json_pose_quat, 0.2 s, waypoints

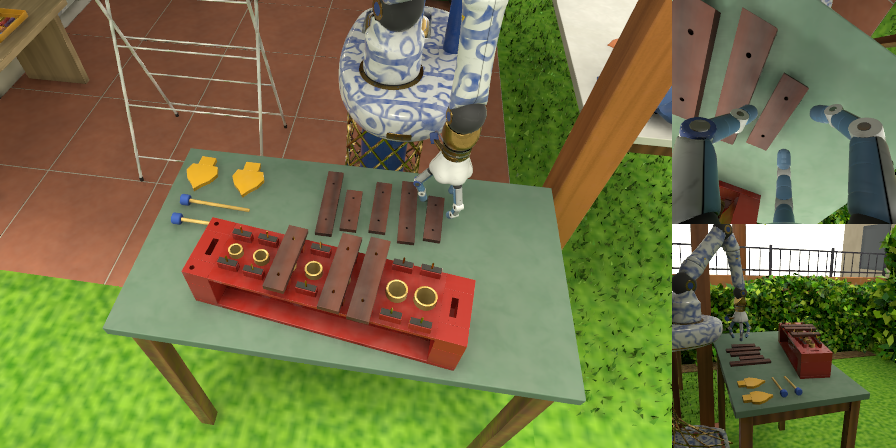R 343 155 60, 0 0 -100, 6 100 -1, 68, tips 0 -42 147, 36 21 146, -36 21 147. Base. Camera 1091 16 901, -60 -9 -79, -15 99 0
{"arm": {"position": [0.343, 0.155, 0.060], "rotation": [0.002, -0.031, -1.000, 0.002], "gripper": 0.068, "thumb": [0.000, -0.042, 0.147], "index": [0.036, 0.021, 0.146], "middle": [-0.036, 0.021, 0.147]}, "base": [0.000, 0.000, 0.000]}

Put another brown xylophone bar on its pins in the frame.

{"arm": {"position": [0.341, 0.156, 0.044], "rotation": [0.002, -0.030, -1.000, -0.001], "gripper": 0.067, "thumb": [0.000, -0.043, 0.146], "middle": [-0.036, 0.021, 0.146]}}
